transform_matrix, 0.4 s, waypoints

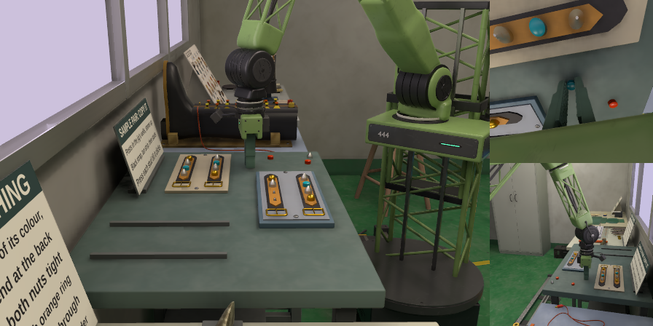R 732 -170 799, 0 0 -100, -72 -69 0, 14. Base. Camera 1649 549 1181, -74 -60 -30, -62 78 0
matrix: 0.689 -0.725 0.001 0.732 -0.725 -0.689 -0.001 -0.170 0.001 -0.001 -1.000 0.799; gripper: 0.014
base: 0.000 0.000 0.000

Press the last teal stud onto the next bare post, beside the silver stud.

matrix: 0.689 -0.725 0.001 0.735 -0.725 -0.689 -0.001 -0.167 0.001 -0.001 -1.000 0.830; gripper: 0.000
